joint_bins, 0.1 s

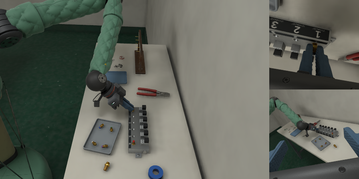R joints 47 23 -10 119 -74 82 -14, 648 -92 1227, -5 98 -19, 100 3 -9, 110. L joints -37 100 12 137 31 -80 113, 565 530 848, 50 50 -71, -71 70 0, 8. Torso joints 595. Camera 1085 -32 1563, -52 58 -62, 72 69 5

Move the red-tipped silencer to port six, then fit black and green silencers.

128 128 128 128 128 128 128 255 128 128 128 128 128 128 128 51 128
